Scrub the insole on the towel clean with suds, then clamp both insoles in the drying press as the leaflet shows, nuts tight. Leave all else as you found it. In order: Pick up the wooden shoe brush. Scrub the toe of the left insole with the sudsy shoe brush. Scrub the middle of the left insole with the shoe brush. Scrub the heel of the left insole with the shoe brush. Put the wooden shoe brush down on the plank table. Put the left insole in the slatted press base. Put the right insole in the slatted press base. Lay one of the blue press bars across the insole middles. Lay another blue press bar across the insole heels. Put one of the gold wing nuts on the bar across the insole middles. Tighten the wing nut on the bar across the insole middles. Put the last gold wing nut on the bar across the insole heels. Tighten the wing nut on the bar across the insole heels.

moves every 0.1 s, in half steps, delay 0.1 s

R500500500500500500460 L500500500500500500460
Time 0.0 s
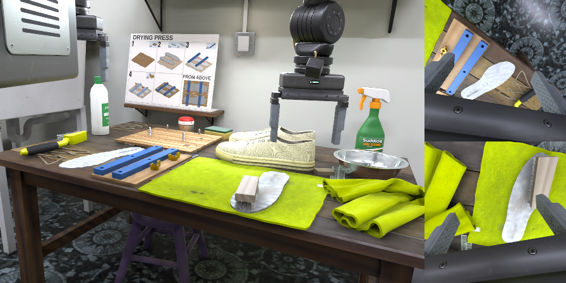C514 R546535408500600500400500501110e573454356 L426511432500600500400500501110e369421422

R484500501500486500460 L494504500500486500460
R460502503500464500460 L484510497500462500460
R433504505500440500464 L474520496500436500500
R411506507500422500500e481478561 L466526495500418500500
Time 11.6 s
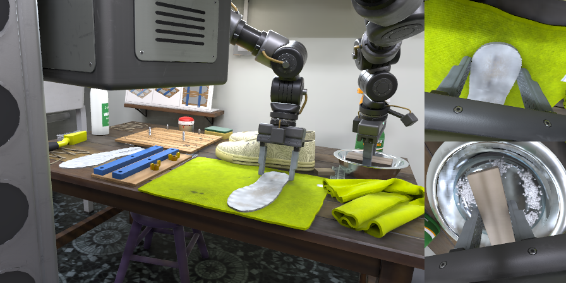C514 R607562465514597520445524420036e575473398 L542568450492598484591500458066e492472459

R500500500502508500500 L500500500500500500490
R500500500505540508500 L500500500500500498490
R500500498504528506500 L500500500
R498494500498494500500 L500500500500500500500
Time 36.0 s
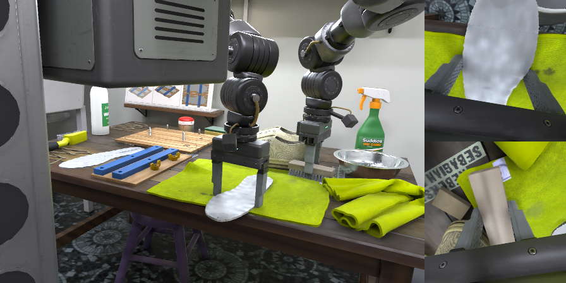C514 R566565454500600500444500417036e573467400 L515569413500600500415500553088e492468459

hold
hold
hold
L498494498
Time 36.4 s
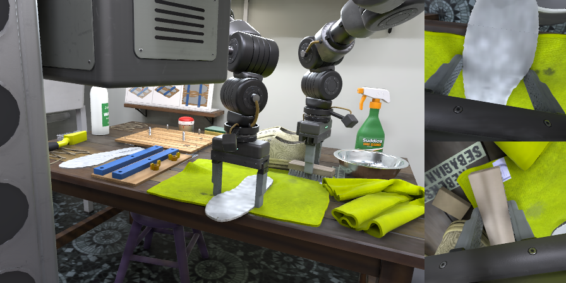C514 R566565454500600500444500417036e573467400 L515569413500600500415500553088e492468459

L498482498
L500472500
L502466500
L502462500
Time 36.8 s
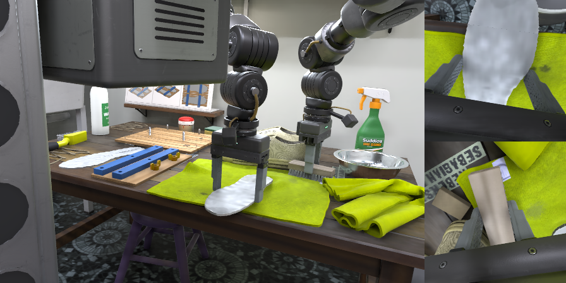C514 R566565454500600500444500417036e573467400 L515566412500600500415500553088e492466459

L500464500
L500476500
R502506500
hold
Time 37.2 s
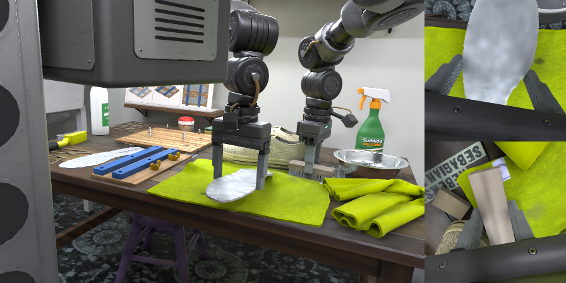C514 R566565454500600500444500417036e573467400 L515559412500600500415500553088e492460460

hold
hold
hold
hold
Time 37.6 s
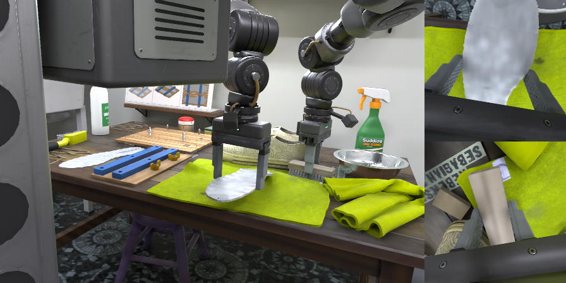C514 R566565454500600500444500417036e573467400 L515559412500600500415500553088e492460460

R502508500 L498516500
R502510500 L496530498
R502512500 L492534495
L488524493
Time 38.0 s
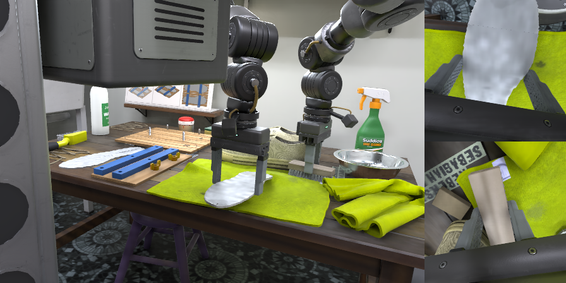C514 R566565455500600500444500417036e572468400 L514563412500600500415500553088e492463460

L486512493
L485506491
L485502491500500500500
L483502489
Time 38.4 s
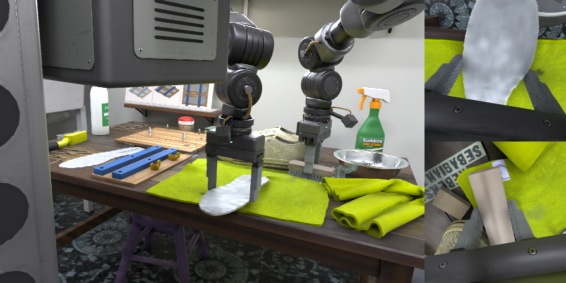C514 R565565455500600500444500417036e572468401 L512565410500600500415500553088e492465459

L483500491
L483500491
L490500495
hold
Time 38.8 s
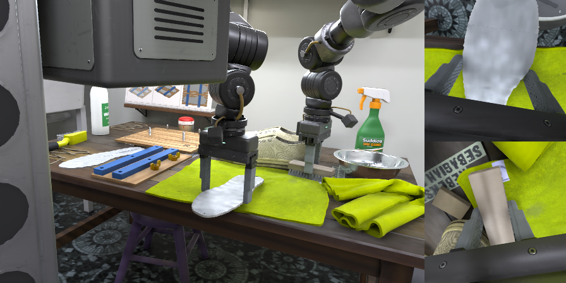C514 R566565455500600500444500417036e572468401 L508565409500600500415500553088e492466459

hold
hold
hold
hold
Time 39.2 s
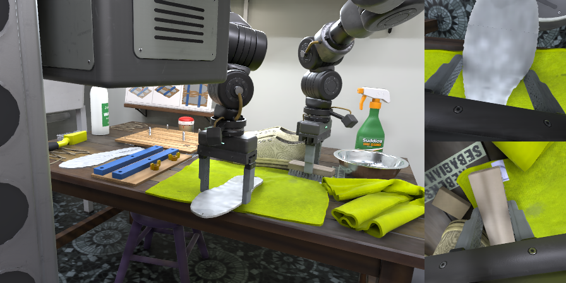C514 R565565455500600500444500417036e572468401 L508565408500600500415500553088e492466459

hold
hold
hold
R502508500 L498480502
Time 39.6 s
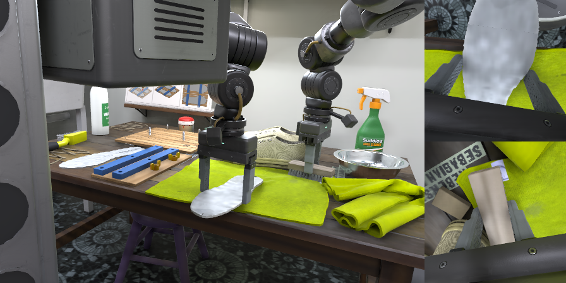C514 R565565455500600500444500417036e572468401 L508565408500600500415500553088e492466459

R502504500 L496460504
L494450506
L492454505
L494470504
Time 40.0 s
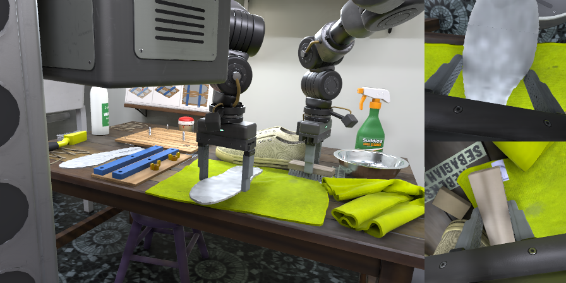C514 R566565455500600500444500417036e572467401 L507558409500600500415500553088e492461460

hold
hold
hold
R502476498e506474498 L480490521
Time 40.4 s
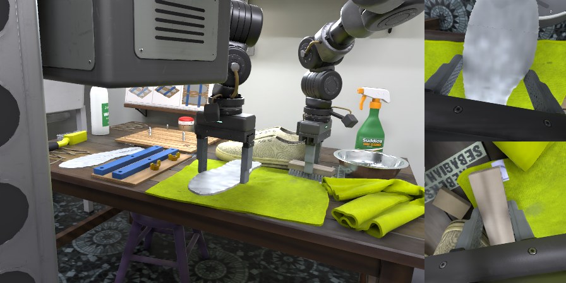C514 R566565455500600500444500417036e572467400 L507555409500600500415500553088e492458461

R500450496500496500500 L459476543
R486432479500480500500 L439462566
R465436453500458500500 L428456575
R449458430500434500500 L425456585500498502500
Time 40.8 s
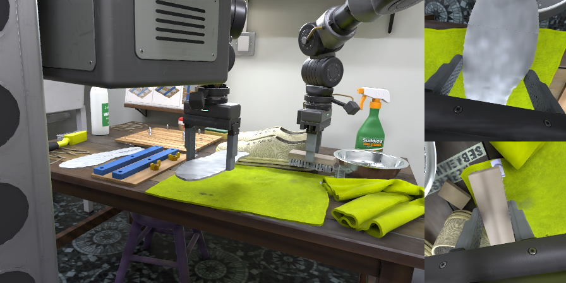C514 R564555452500600500451501413036e575461399 L498550418501600500415501553088e486454468

R438482419498418500500 L431460591500492502500
R428500422498410500500 L446470602500480502500
R425504432498408500500 L463478612502468500500
R424508440498406502500e489486509 L479488619502458500500
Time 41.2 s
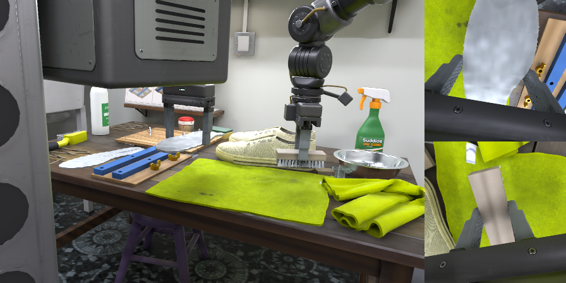C514 R552552437501600501504501400036e581453393 L486543437500600499411500546088e468447485

R422510444498406502500e481486519 L489492621500454500500
R426510448498408500500 L491496622500452500500
R424510450500408500500 L491496622502450500500
R424510450500408500500 L493496622502450500500e418492528
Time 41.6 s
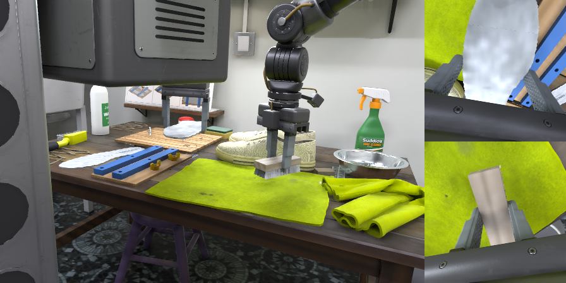C514 R537554426501600500563500423036e578451395 L483541461500600499401500515088e447445498

R427514452500412502500 L493494620500452500500e430494519
R439530459498424502500 L493494622500450500500e439498515
R456546471498446500500 L493494622502450500500e449500512
R475548482500470500500 L493496622502450500500e463502507
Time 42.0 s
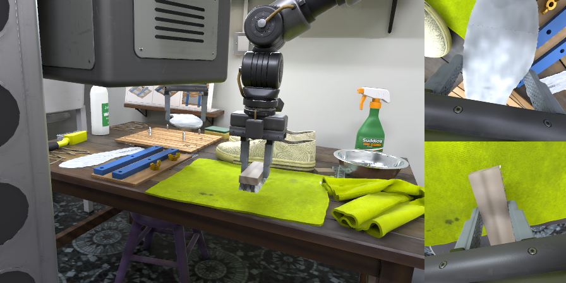C514 R523558418500600500595500469036e572453401 L482540485500600499402500481088e432444502

R490536493502490500524 L493496622502452500500
R500520500 L493494622502452500500
L491494622502450500500
L493496620502450500500
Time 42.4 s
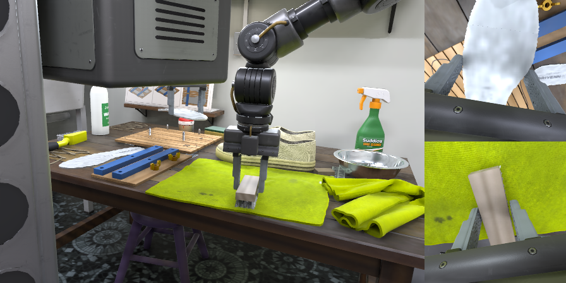C514 R521565416500600501597500476049e569460404 L480539510500600499414500449088e425444504

R500494498 L493496620502452500500
R500470498 L495494622502452500500
R500442500 L493494618502454500500
R500412502 L495496598502460500500
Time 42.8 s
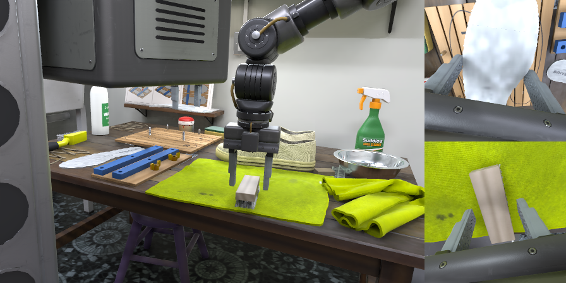C514 R521561416500600501597500476060e570458403 L478538534500600499436499423088e429447503

R500398500e503406486 L498498576502470500500
R500406498 L501500542502482500500
R500430498
R500460500
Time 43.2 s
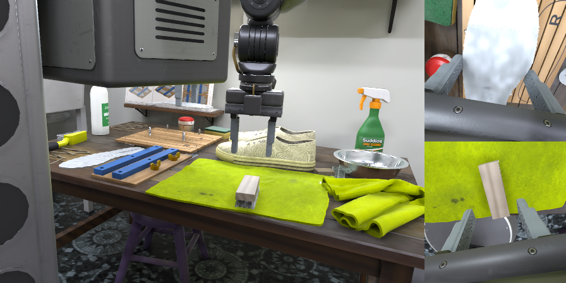C514 R521545416500600501597500476060e570442401 L477538547500600499451499413088e439451501

R500484500 L502500498
hold
hold
hold
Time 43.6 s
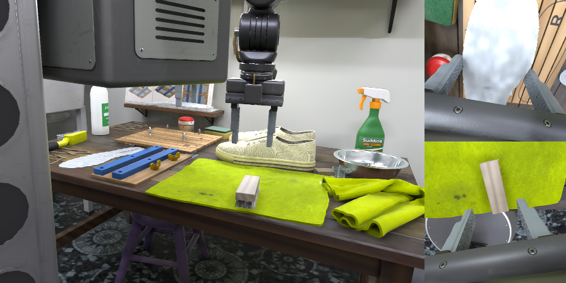C514 R521539416500600501597500476060e570437400 L478538547500600500451500413088e439451501

R500500500
hold
L498498498
hold
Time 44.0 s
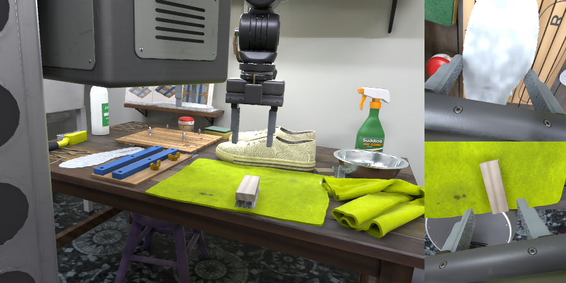C514 R521539416500600500597500476060e570437400 L478538547500600500451500413088e439451501

hold
L500500500
hold
hold
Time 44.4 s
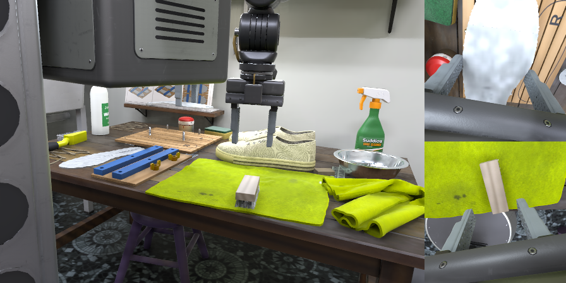C514 R521539416500600500597500476060e570438400 L477538547500600500451500413088e439451501

L502524500
L504552502500502500500
L508584505
L510596507
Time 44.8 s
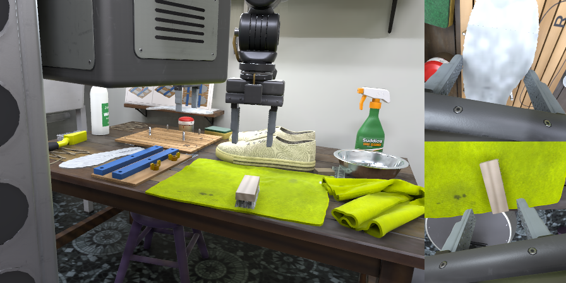C514 R521539416500600500597500476060e570438400 L478545547500600500450500413088e440455501

L506596502
L502582502502502500500
L500560500
L500540500500500500512
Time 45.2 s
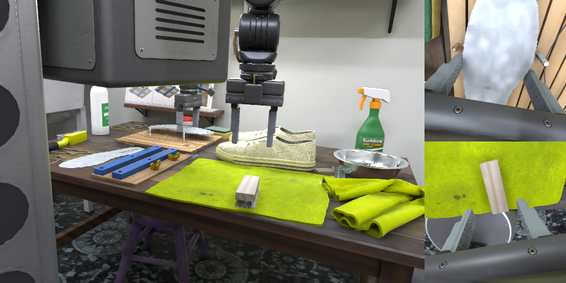C514 R521539416500600500597500476060e570437400 L479562548500600500450500414088e447468498

L502520500
hold
hold
hold
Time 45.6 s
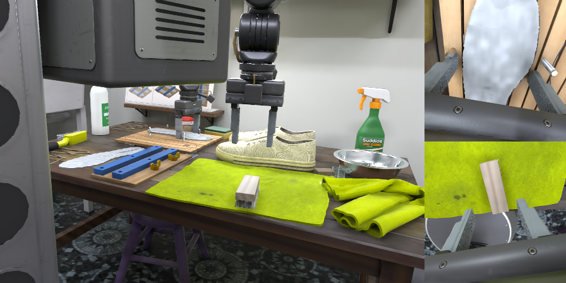C514 R521539416500600500597500476060e570437400 L479566548500600499450499413100e449473496

hold
L500494500
L500470500
L498442500500500500504
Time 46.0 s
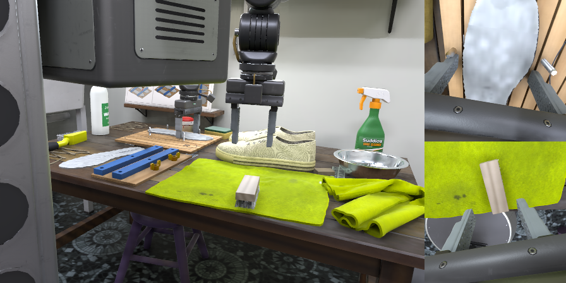C514 R521539416500600500597500476060e570438400 L479566548500600499450499414100e449473497

L489416489500492500500
L476410472500480500500
L454428448500464500500
L436458425500448500500
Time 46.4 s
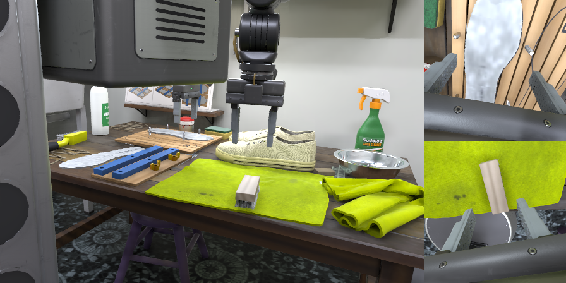C514 R521539416500600500597500476060e570438400 L477552545500600500455500411104e439460502

L424482412500440500500
L423490410500436500500e377480509
L421494408498436500500e392486500
L423494408498436500500e400494494
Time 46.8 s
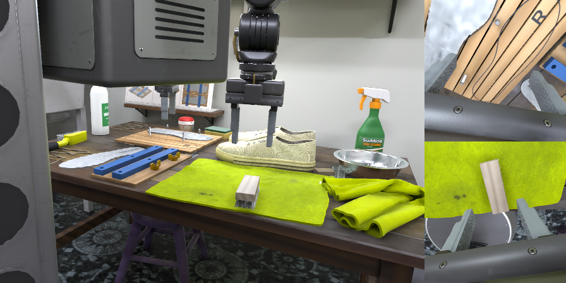C514 R521539416500600500597500476060e570438400 L464546530500600501491501400104e412454506

L421496408498436500500e402496491
L423496408498436500500e413488487
L423496408498436500500e419492484
L421496406496436500500e417502480
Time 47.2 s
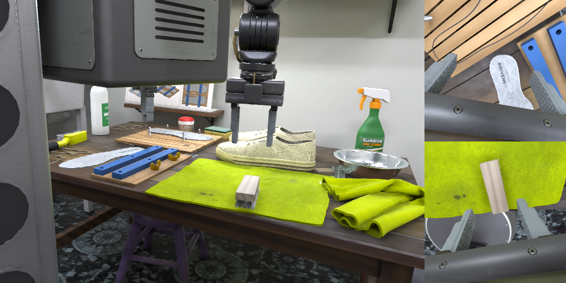C514 R521539416500600500597500476060e570437400 L449545512500600501533501406104e393452504

L421496408496436502500e423508478
L424496412498438502500e429504479
L436496423498446502500
L450496442498460500500
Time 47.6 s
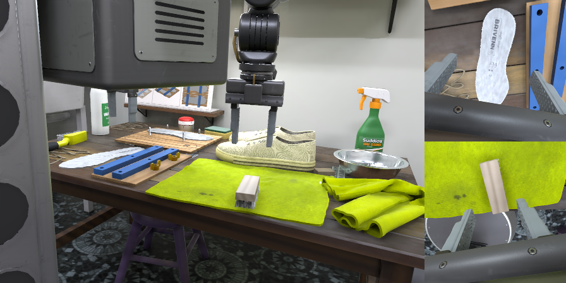C514 R521539416500600500597500476060e570438400 L432543492500600501573500432104e378453500

L472500468498478500500
L489502487
hold
L500500498500500502500
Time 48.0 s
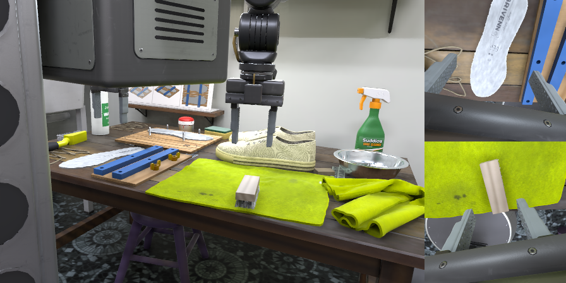C514 R521539416500600500597500476060e570438400 L427543487501600500582500443104e372454497

hold
hold
hold
L493522489
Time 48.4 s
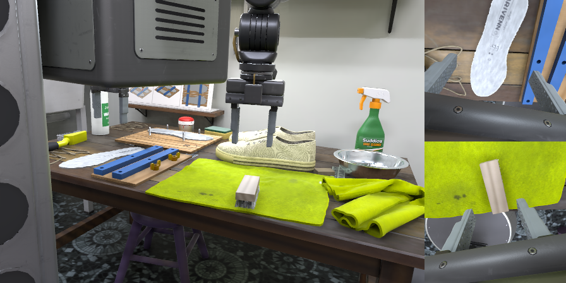C514 R521539416500600500597500476060e570438400 L427543487500600500582500443104e372454498

L484548475
L473576460
L469588456
L475588464
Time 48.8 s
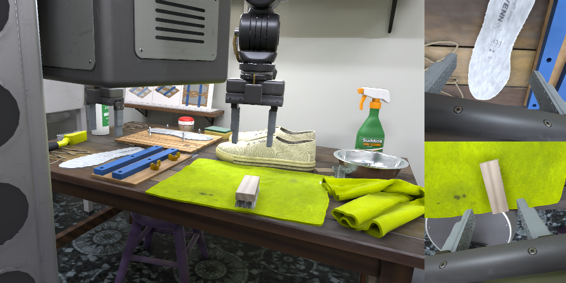C514 R521539416500600500597500476060e570438400 L424554481500600500582500443104e372458498

L484580477
L493560489
L496540496e504518500
L500518498e504504502
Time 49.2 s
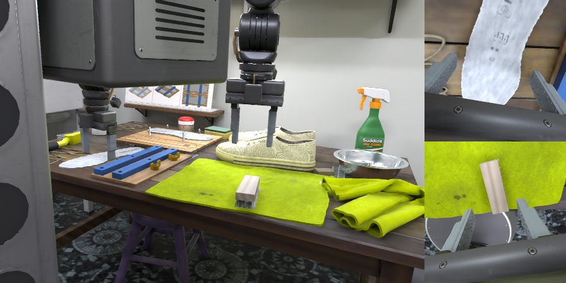C514 R521539416500600500597500476060e570438400 L421567477500600500582500443104e372468497

L500506500
L502500500
L500500500500500500460
L500500500500500500460
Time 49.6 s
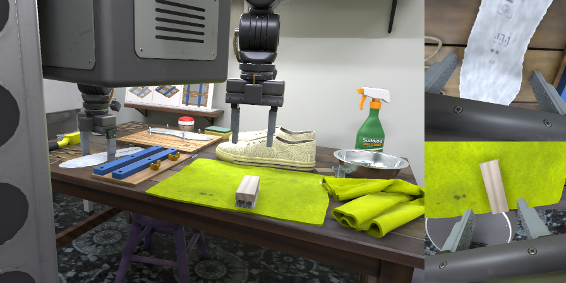C514 R521539416500600500597500476060e570438400 L421570477500600500582500443104e373468497

L500500500500500500460
L500500500500500500460
L500500500500500500460
L500500500500500500490
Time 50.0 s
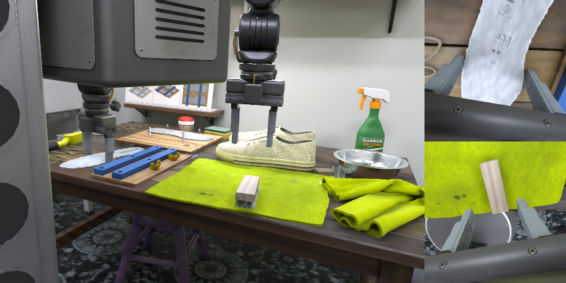C514 R521539416500600500597500476060e570438400 L421570477500600500582500443086e373468497

L500500500500500500490
L500500500500500500490
hold
hold
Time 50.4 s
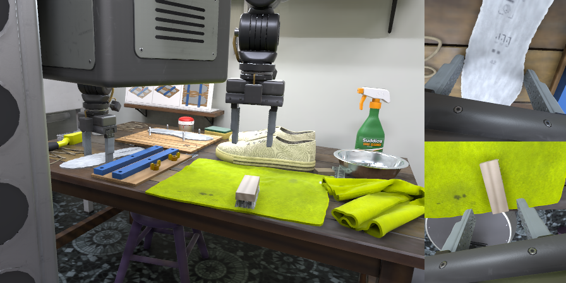C514 R521539416500600500597500476060e570438400 L421570477500600500582500443086e373468497

L500496500
L500486500
L502470500
L509456509
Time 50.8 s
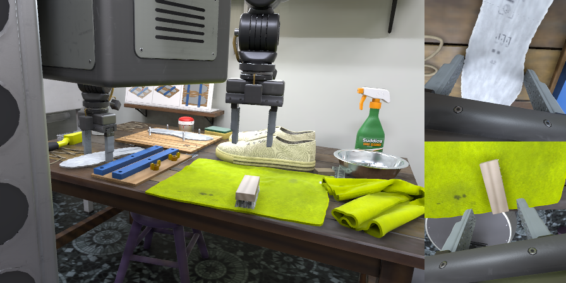C514 R521539416500600500597500476060e570438400 L421568477500600500582500443086e372468497

L519444517
L528436528
L534432533
L532442533
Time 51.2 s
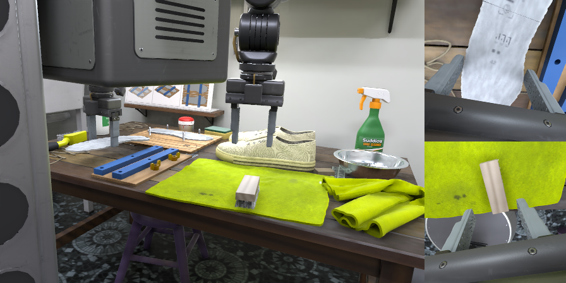C514 R521539416500600500597500476060e570438400 L425557481500600500582500443086e373463498

L524458524
L511480513
hold
L500500500
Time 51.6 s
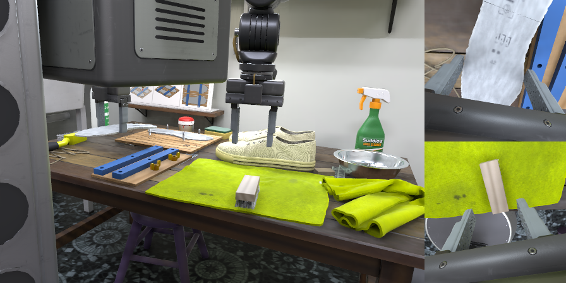C514 R521539416500600500597500476060e570438400 L429550485500600500582500443086e375458499

hold
hold
L519496517500486500500
L537494539500468500500e531484512
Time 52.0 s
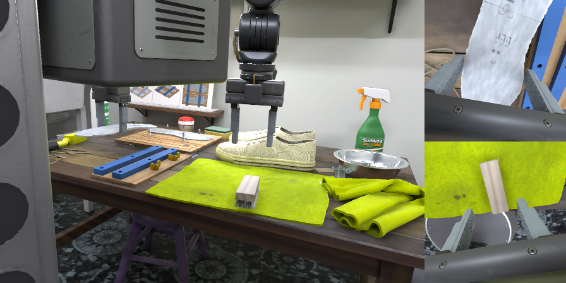C514 R521539416500600500597500476060e570438400 L429550485500600500582500443086e375458499

L560494561500444500500
L569498569500424500500
L575500574500412500500
L573500574500410500500
